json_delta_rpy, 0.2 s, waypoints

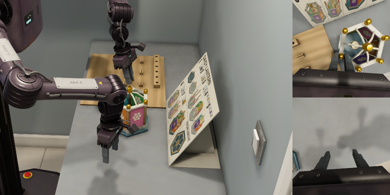R 481 -231 95, -1 0 -100, -19 -98 0, 64. L 468 144 168, 25 -7 -96, -27 -96 0, 15. Base. Camera 768 -1345 1123, -12 82 -57, 98 18 4

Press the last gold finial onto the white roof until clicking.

{"right": {"position": {"x": 0.1, "y": -0.1, "z": -0.1}, "rotation": {"roll": -0.1, "pitch": 0.0, "yaw": 0.0}}, "left": {"position": {"x": -0.2, "y": 0.4, "z": -6.7}, "grip": 0.00}}
